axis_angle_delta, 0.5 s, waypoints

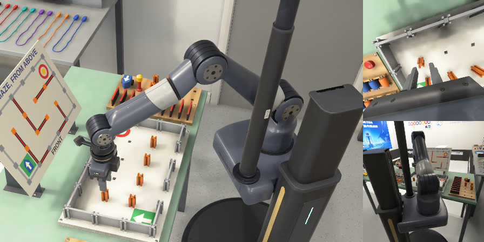R 32 590 79, -1 -1 -100, 85 -53 0, 31. Base. Camera -840 743 1168, 67 -30 -68, -35 -94 7

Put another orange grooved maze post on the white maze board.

position: 14.7 -11.6 0.8; rotation: -0.73 0.68 -0.08 0.1
base: 0.0 0.0 0.0
